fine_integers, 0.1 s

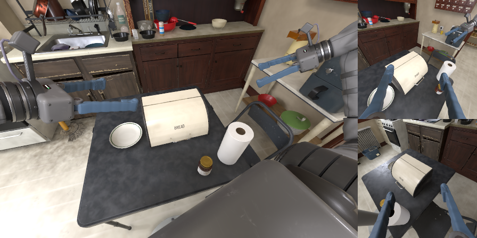R 376 -587 1135, 63 46 -63, 60 -80 2, 124. L 432 -35 1200, 37 -81 -45, -92 -39 -4, 124. Camera 89 -38 1426, 59 -33 -74, -49 -87 0
37605,-58716,113476,-24896,-8529,-11921,12400,43225,-3512,119988,18988,-12902,12024,12400

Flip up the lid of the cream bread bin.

37776,-57190,112302,-25014,-9084,-11660,10900,43212,-1673,120188,18985,-12906,12030,12400
